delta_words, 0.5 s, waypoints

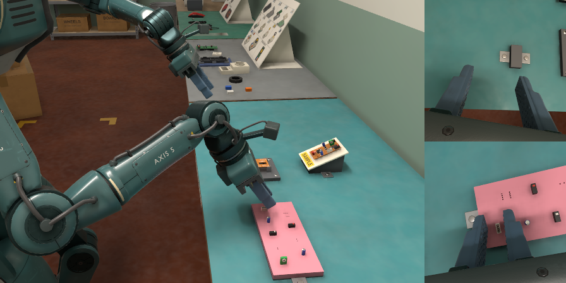R 110 449 625, 56 83 6, 10 0 -99, 20. L -9 360 987, 59 81 -3, -4 -1 -100, 50. Base. Camera 494, 0 46 89, 100 -1 0

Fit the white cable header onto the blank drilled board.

R right 1 down 14 tipaway 0 L right 0 B500500500
